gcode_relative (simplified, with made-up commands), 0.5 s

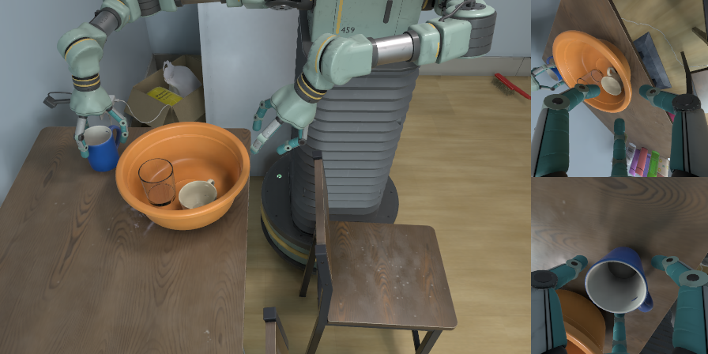R 341 -683 827, 17 -4 -98, -95 27 -18, 100, tips 0 -59 147, 51 29 147, -50 29 147. L 480 -260 955, -2 -51 -86, 4 86 -52, 64, tips 0 40 146, 35 -20 147, -35 -20 146. Camera 1195 -261 1603, -69 0 -73, 0 100 1

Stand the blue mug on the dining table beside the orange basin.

T1 G91 G1 X-10.0 Y11.2 Z63.2 A0.0 B0.0 C0.0 S101.0
T2 G91 G1 X0.0 Y0.0 Z0.0 A0.0 B0.0 C0.0 S64.1
